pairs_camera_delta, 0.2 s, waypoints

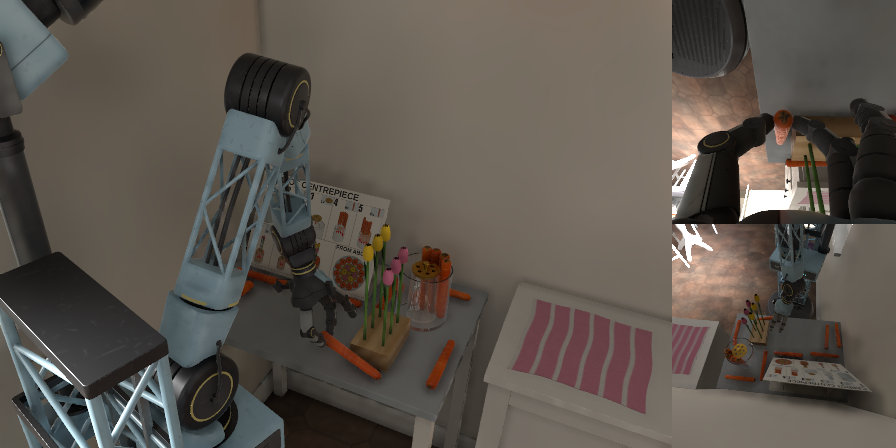R -28 272 1463, 26 89 38, 45 -46 76, 21, tips 0 -24 176, 30 95 176, 0 20 178, -30 96 175. Base. Camera 1806, 2 -86 -51

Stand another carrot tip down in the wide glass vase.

position x=-11 y=-37 z=-16 rotation rx=-1.5 ry=+1.4 rz=-2.4 grip=-15 thumb thumb_x=+0 thumb_y=+7 thumb_z=-2 index index_x=+0 index_y=-1 index_z=+0 middle middle_x=+0 middle_y=-11 middle_z=-3 ring ring_x=+0 ring_y=-2 ring_z=+1 | base forward=+0 left=+0 turn_left=+0.0
